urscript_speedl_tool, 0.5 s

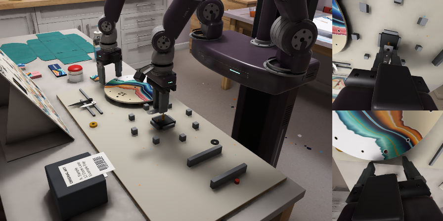R -218 526 1133, -1 100 -1, -62 -1 -78, 80. L -5 481 824, -1 100 0, 56 1 -83, 23. Base. Camera 562, 1 51 86, 100 -3 0

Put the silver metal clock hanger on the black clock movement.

speedl(in_tool([0.000, 0.000, 0.000, 0.00, 0.00, 0.00]), a=5) # right
rq_move(38) # right
speedl(in_tool([0.000, 0.002, 0.018, 0.00, 0.00, 0.00]), a=5) # left
rq_move(210) # left
set_base([0.000, 0.000, 0.000])
